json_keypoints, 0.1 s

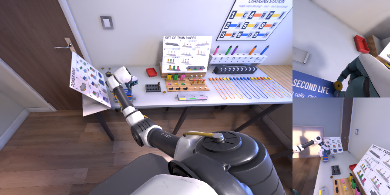R 615 -255 101, 0 -1 -100, 71 -70 0, 7, tips 11 31 125, 16 61 125, 7 45 69, -10 41 62, -21 40 57. Base. Head -32 47. Camera 77 -45 646, 55 -36 -75, -53 -85 2
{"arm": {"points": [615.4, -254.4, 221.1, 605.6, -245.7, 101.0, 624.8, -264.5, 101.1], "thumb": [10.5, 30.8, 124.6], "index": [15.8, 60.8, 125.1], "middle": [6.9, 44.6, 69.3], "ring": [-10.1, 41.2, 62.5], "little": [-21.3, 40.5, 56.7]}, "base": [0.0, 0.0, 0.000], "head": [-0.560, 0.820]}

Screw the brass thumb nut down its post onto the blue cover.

{"arm": {"points": [615.5, -254.2, 221.1, 603.5, -243.2, 101.0, 627.3, -266.7, 101.2], "thumb": [14.5, 26.8, 124.6], "index": [14.9, 66.3, 125.0], "middle": [6.9, 44.6, 68.5], "ring": [-10.2, 41.1, 62.6], "little": [-20.8, 40.5, 56.8]}, "head": [-0.559, 0.821]}
